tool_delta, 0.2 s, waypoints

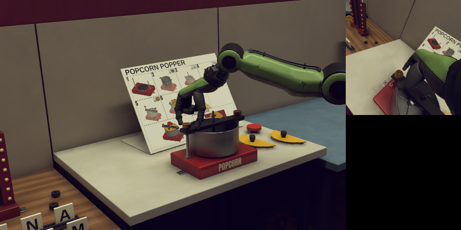R 27 382 1219, -13 99 -10, -80 -4 60, 25, tips 14 19 124, 15 75 125, 6 44 74, -10 40 66. Base. Camera 528, -1 28 96, 100 5 0

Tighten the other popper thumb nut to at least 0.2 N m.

R505500501502491486501t500499500i500500500m500500500r500500500 B500500500
